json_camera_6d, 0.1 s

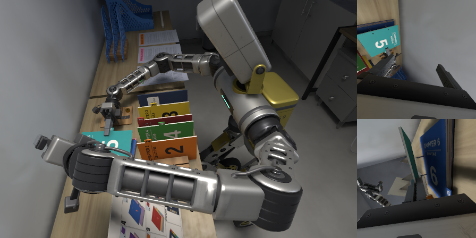R -292 61 842, 1 86 -51, 6 50 86, 3. L -270 72 493, -65 -6 76, -67 -43 -60, 110. Base. Camera 728, -5 -68 -74
{"right": {"position": [-0.292, 0.061, 0.842], "rotation": [-0.998, 0.041, 0.042, 0.057, 0.505, 0.861], "gripper": 0.003}, "left": {"position": [-0.270, 0.072, 0.493], "rotation": [-0.360, 0.901, -0.241, -0.672, -0.430, -0.603], "gripper": 0.110}, "base": [0.000, 0.000, 0.000]}

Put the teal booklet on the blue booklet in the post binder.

{"right": {"position": [-0.293, 0.069, 0.850], "rotation": [-0.998, 0.040, 0.042, 0.056, 0.506, 0.861], "gripper": 0.000}, "left": {"position": [-0.270, 0.072, 0.493], "rotation": [-0.362, 0.900, -0.241, -0.673, -0.431, -0.601], "gripper": 0.110}, "base": [0.000, 0.000, 0.000]}
